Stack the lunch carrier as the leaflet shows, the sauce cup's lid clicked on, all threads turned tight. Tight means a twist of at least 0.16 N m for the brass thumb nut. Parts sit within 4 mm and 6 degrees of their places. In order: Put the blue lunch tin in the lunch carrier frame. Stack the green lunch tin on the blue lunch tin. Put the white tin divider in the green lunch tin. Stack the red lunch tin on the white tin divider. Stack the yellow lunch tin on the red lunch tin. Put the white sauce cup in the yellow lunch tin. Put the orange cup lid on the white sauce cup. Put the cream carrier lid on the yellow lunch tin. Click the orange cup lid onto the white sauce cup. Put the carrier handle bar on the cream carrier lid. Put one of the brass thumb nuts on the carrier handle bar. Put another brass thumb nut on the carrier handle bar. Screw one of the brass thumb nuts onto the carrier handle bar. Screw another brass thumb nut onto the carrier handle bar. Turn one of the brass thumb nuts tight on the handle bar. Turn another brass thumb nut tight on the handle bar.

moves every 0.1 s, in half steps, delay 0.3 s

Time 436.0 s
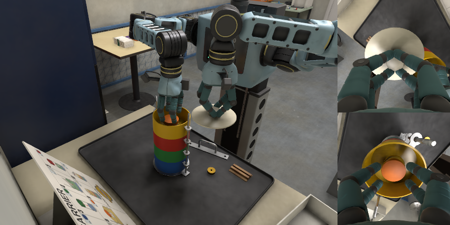C534 R500604408500600500527500596041t518472631i519529631m481529631r481471631e474555480 L529586386500600500400500501000t520505629i519494629m481494629r481511630e605542381

Rt500505498i500493498m500493498r500507498
Rt500503500i500497500m500496500r500503500
Rt500505499i500493498m500493498r500507498
Rt500511496i500484493m500484493r500516493
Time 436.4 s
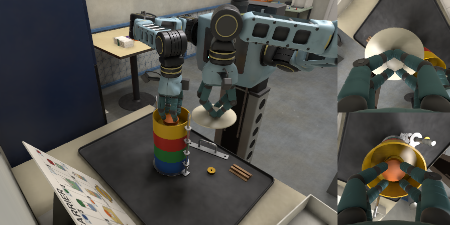C534 R500604408500600500527500596016t518484631i519516631m481516631r481484630e474555480 L529586386500600500400500501000t520505629i519494629m481494629r481511630e605542381

Rt500502499i500497499m500496499r500503499
Rt500496502i500505503m500505503r500495503
Rt500494503m500508504r500493504
R501502502
